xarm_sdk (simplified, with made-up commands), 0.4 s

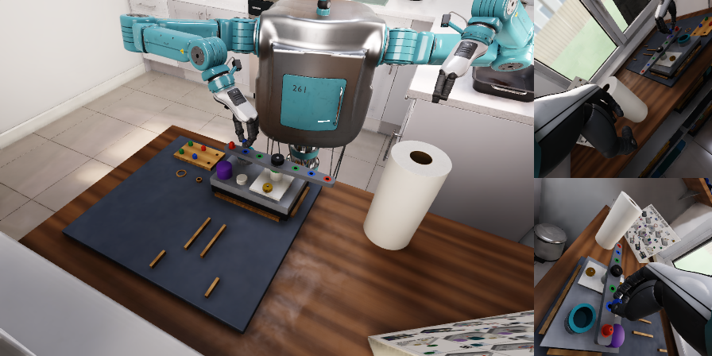R 425 -165 172, 0 0 -100, 62 78 0, 7, tips 16 35 125, 24 57 126, 6 56 126. L 330 298 280, 0 0 -100, -87 50 0, 12, tips 17 -27 106, 18 -66 108, 7 -43 74. Base. Camera 1066 -28 650, -72 -9 -68, -14 99 2
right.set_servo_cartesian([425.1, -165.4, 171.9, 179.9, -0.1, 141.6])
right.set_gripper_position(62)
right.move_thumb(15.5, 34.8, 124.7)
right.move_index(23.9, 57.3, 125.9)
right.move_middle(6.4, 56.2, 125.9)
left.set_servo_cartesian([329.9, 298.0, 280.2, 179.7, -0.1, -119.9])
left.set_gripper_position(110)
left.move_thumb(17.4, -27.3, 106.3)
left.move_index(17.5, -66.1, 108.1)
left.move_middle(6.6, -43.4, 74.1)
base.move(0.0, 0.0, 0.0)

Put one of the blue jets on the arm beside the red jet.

right.set_servo_cartesian([425.6, -164.8, 169.9, 179.9, -0.1, 141.6])
right.set_gripper_position(0)
right.move_thumb(14.6, 42.8, 122.7)
right.move_index(23.2, 53.8, 124.4)
right.move_middle(6.2, 52.1, 124.3)
left.set_gripper_position(113)
left.move_thumb(17.4, -27.0, 106.8)
left.move_index(18.1, -66.1, 108.1)
left.move_middle(6.6, -43.6, 73.6)
